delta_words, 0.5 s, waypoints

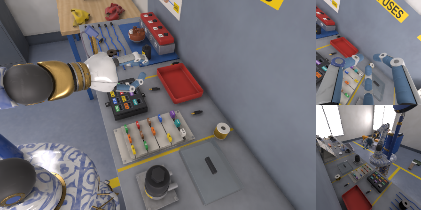R -33 313 386, 74 29 60, 64 -7 -76, 28, tips 0 -22 146, 19 11 146, -19 11 146. Camera 677, 4 77 63, 100 -5 0

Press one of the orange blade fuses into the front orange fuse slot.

R left 45 down 116 away 18 tipnear 47 ccw 38 tipleft 6 open 1t500500500i501501500m499501500
